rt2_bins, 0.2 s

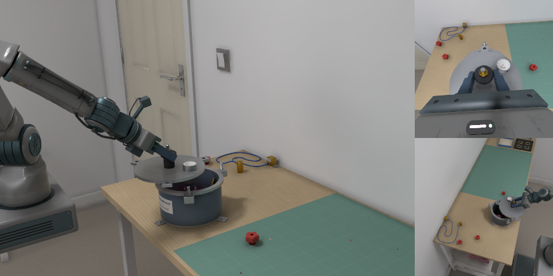R 403 -248 201, 76 5 -65, 7 -100 0, 43. Camera -119 -1379 645, 48 82 -31, 86 -51 -5

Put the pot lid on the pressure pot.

0 143 129 127 126 126 128 181
